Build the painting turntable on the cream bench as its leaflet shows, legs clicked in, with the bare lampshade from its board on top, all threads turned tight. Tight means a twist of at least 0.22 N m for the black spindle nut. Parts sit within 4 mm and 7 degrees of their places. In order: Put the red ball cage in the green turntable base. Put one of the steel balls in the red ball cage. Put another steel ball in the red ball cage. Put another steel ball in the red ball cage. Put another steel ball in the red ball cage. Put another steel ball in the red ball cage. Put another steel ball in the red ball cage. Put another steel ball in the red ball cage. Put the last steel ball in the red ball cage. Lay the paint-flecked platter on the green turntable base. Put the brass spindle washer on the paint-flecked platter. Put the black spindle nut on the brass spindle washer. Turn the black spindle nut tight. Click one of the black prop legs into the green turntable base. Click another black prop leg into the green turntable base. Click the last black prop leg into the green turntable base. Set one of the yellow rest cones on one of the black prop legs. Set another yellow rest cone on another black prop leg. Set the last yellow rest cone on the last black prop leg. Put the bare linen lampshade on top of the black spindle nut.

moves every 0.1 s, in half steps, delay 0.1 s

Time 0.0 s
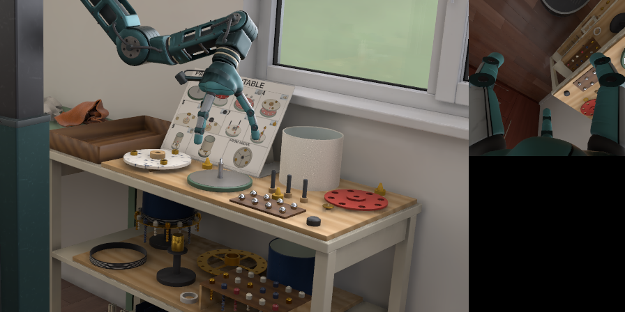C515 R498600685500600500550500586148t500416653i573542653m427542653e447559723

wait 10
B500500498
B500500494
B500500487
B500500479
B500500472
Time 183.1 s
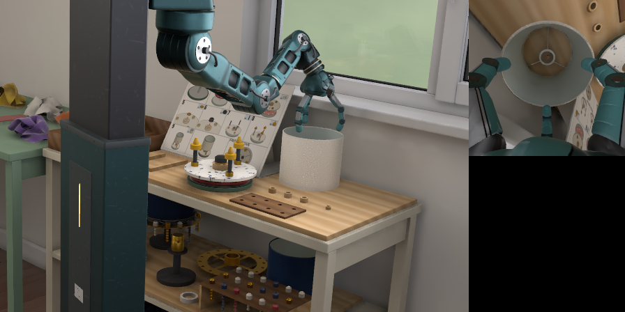C515 R566620809500600500402500521147t500417647i570540649m430541649e517593764

Ri517510490m483510490
hold
hold
R500512500i500500499m499500500
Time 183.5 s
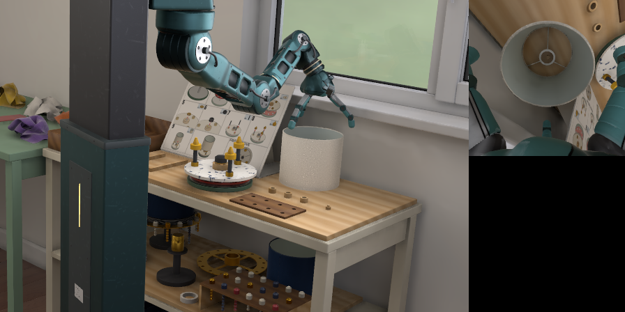C515 R566620809500600500402500521148t500392636i594554638m406554638e517593764

R500526500
R500538500
R500544500t500504503i498499501m503498501
R500540500t500509508i493496505m508495505
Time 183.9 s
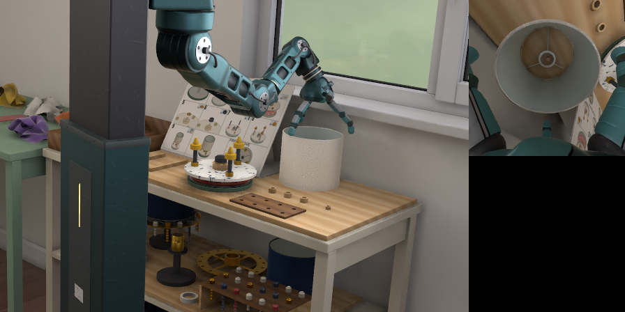C515 R566626809500600500402500521148t500393636i591552639m406554638e516596762

R498532500t500512510i489494508m510494507
R500518500t500511508i490494508m511494508
Rt500511507i499500500m506496505
Rt500500499i495497502m504498502
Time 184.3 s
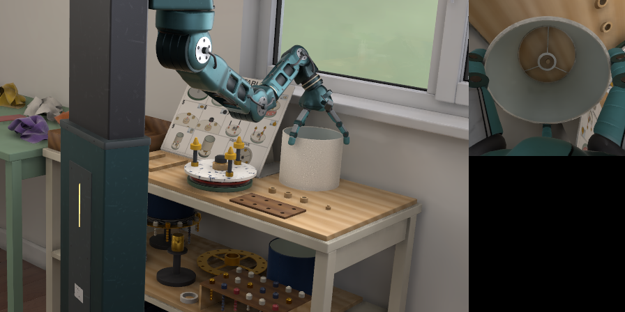C515 R566630809500600500402500521148t500402644i587550643m413550643e516598761

R500506500t500501499i492495504m507496503
Ri491495505
Rt500502501m506497503
Rm504498503
Ri494496504
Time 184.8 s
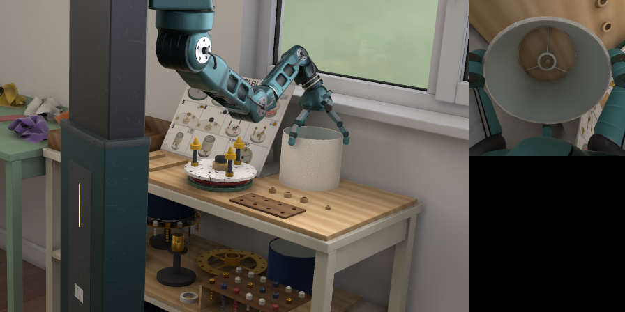C515 R565630809500600500402500521148t500402643i585549643m415549643e516598761

R502500500
R500494500
R498486496
R493478492
R483482479
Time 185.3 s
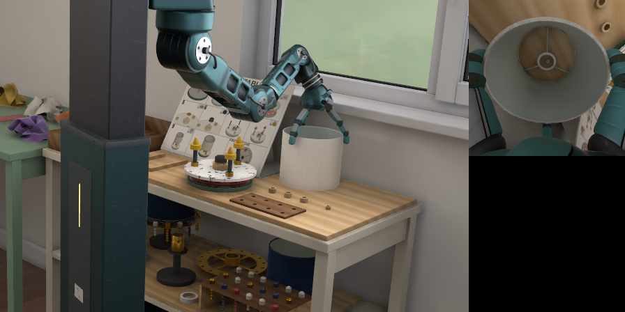C515 R565629809500600500402500521148t500402644i584549644m415549643e515598761

R476490472
R483496479
R493498492
hold
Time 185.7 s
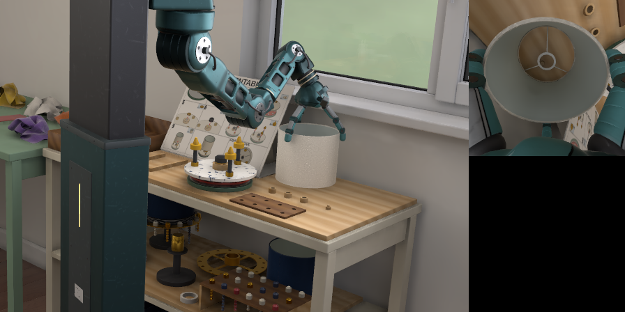C515 R562627804500600500402500521148t500402644i584548644m415549644e514602759

hold
hold
R500492500
R500482500t500503501i497497502m502498501e500482500
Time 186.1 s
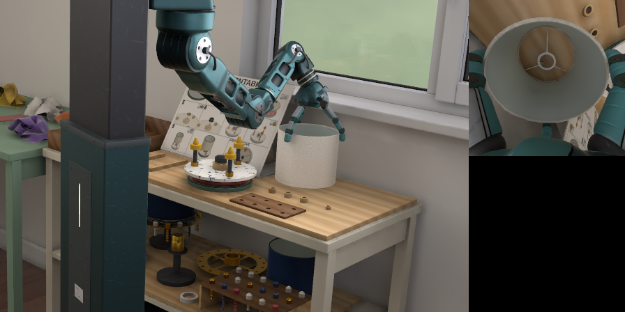C515 R562627804500600500402500521148t500403644i584548644m415549644e514602759

R500470500e500468500
R500460500e500458500
R500450500e502454502
R500442500e502450504
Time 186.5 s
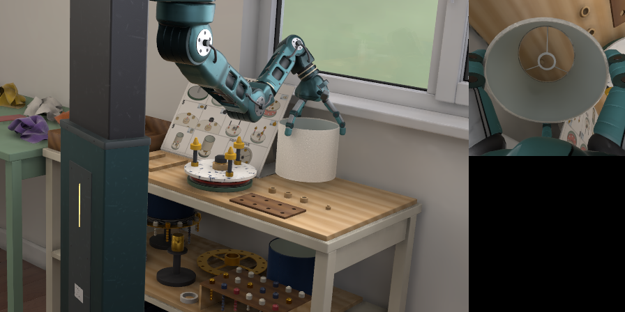C515 R562621805500600500402500521148t500404644i583548644m415549644e514596760

R500448500e502454502
R500460498e500460500
R500462498e500460500
R500458500i497497502m502498501e500458500
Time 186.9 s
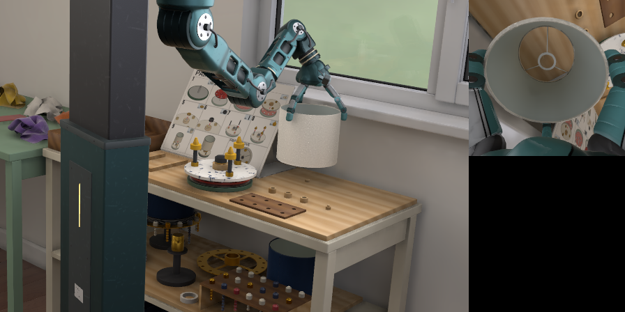C515 R562610804500600500402500521148t500404644i583548644m416549644e514585760

R500458500i498497502m502498501e500458500
R500456500t500502501i498498502m502498501e500458500
R500460500i498498502e500460500
R500458500i498498501m501498501e500458500
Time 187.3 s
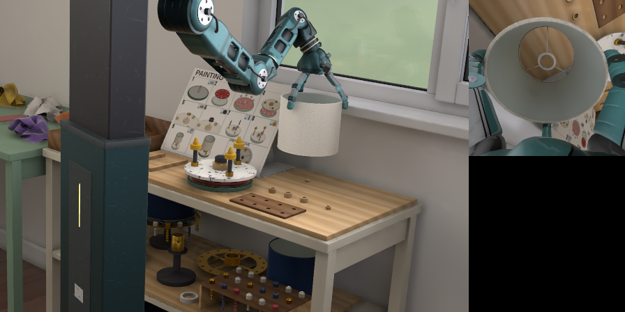C515 R562601805500600500402500521148t500404644i583548645m416548644e514576760

R500458500i498497501m501498501e500458500
R500458500i498498501m501498501e500458500
R500458500i498498501m501498501e500458500
R498458498i499498501m501498501e500458500
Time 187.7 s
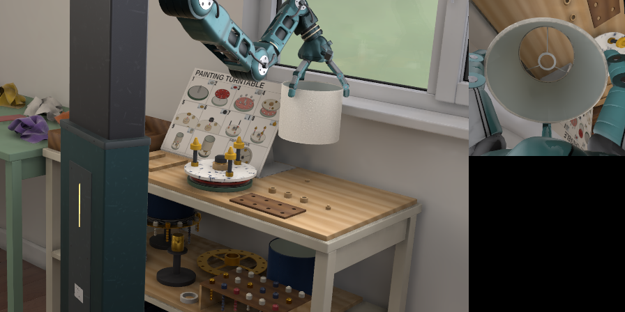C515 R562592805500600500402500521148t500405644i583548645m416548644e514567760

R498456498t500502501i499498501m501498501e500458500
R500458500i499498501m501498501e500458500
R500464500i499498501m501498501e500460498
R500476500i499498501m501498501e498468496
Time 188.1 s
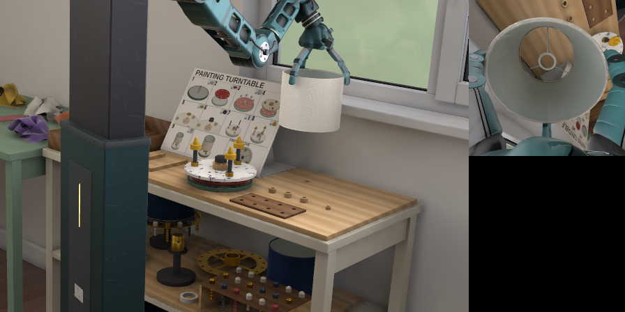C515 R562584805500600500402500521148t500405645i583548645m416548644e514558760

R500488500i499498501m501498501
Ri499498501m501498502
Ri499498501m502498502
Ri499498502m502498502
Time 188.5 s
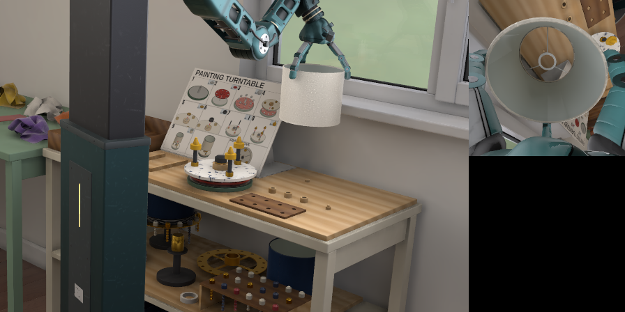C515 R562582804500600500402500521148t500405645i583548645m416549644e514556760

Rt500502502i498498502m502497502
Rm502498501
R490500497500496500500i498498501m502498501
R478502495500490500500t500502501i498498501m502498501
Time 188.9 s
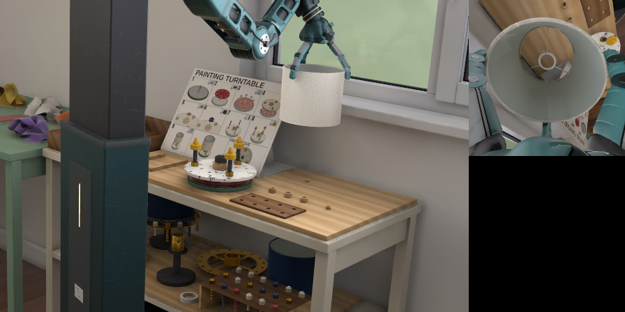C515 R562582805500600500402500521148t500405645i583548645m416548644e514556760

R458506491500480500500i498498501m501498501
R443508488500470500500i499498501m501498501
R433510488500464500500i499498501m501498501
R429510488500464500500i499498501m502498502
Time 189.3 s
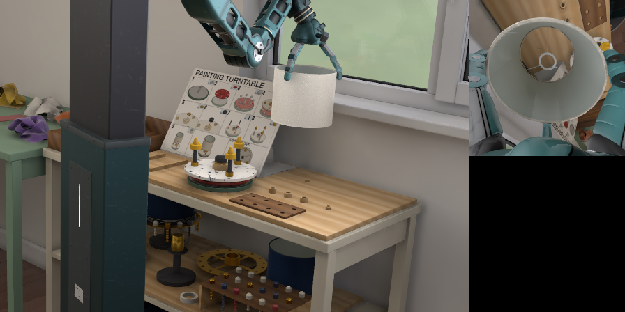C515 R554583803500600500400500508148t500405646i582548645m416548644e509563757

R429510488500464500500i499498501m502498501
R429510486498464502500i499498501m502498501
R431510486498464502500i499498501m502498501
R431510488500462502500i499498501m501498501
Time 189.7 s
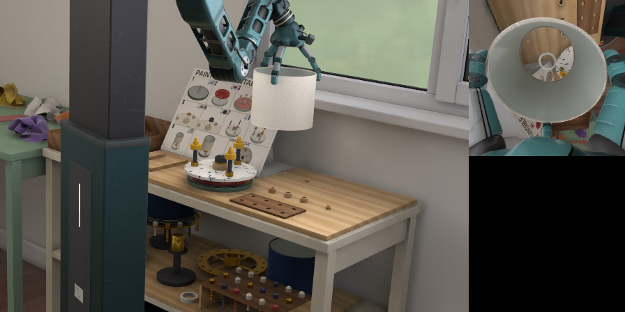C515 R537585800500600500402500478148t500406646i582548645m417548644e499573751

R429512488500462502500i499498501m501498501
R429512486500464500500i499498501m501498501
R431512486500464500500t500503501i498498502m502497502
R431512488500464502500i498498502m502497502
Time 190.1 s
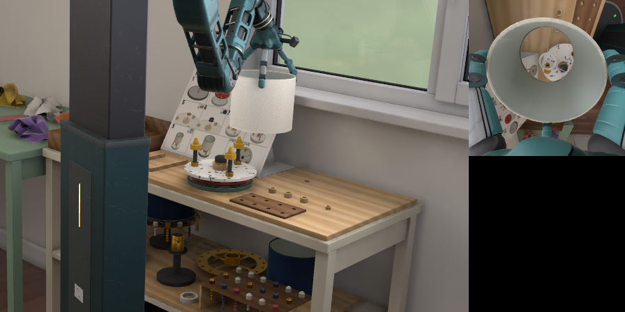C515 R525588798501600500410501456148t500406646i582548645m417548644e493578747

R431514488498464502500i498498501m503497502
R429516488498464502500i498498501m503497502
R433518488500466500500i498498501m503497502
R437520488500468500500i498498501m502497502
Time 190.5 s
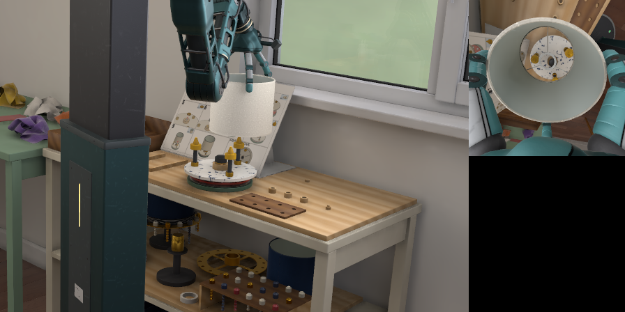C515 R508591795500600500428500431148t500407646i582547646m417548645e485584740

R453522489500476502500
R472524494500484502500
R488518497
hold
